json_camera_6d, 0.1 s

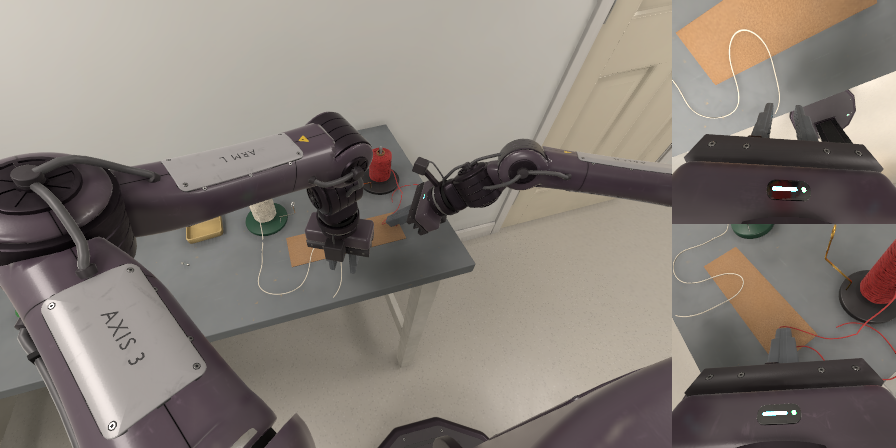R 130 -9 737, -61 30 73, 35 -73 58, 0. L 14 79 633, 8 64 76, 96 15 -22, 30. Base. Camera 1425, -7 -64 -76
{"right": {"position": [0.130, -0.009, 0.737], "rotation": [-0.712, -0.611, -0.345, 0.346, -0.734, 0.584], "gripper": 0.000}, "left": {"position": [0.014, 0.079, 0.633], "rotation": [0.255, -0.752, 0.608, 0.964, 0.148, -0.221], "gripper": 0.030}, "base": [0.000, 0.000, 0.000]}

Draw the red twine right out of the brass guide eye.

{"right": {"position": [0.108, 0.009, 0.731], "rotation": [-0.735, -0.552, -0.393, 0.246, -0.758, 0.604], "gripper": 0.001}, "left": {"position": [0.014, 0.079, 0.633], "rotation": [0.255, -0.752, 0.608, 0.964, 0.148, -0.221], "gripper": 0.030}, "base": [0.000, 0.000, 0.000]}
